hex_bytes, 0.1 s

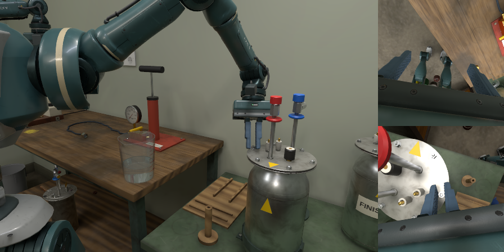R 177 247 642, -4 90 -44, -100 0 9, 14. L -548 56 982, 0 100 0, 99 0 11, 110. Base. Camera 1231, 0 29 96, 100 0 0

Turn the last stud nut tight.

7A97E47D7800800800DFA800800800800800800000800800800
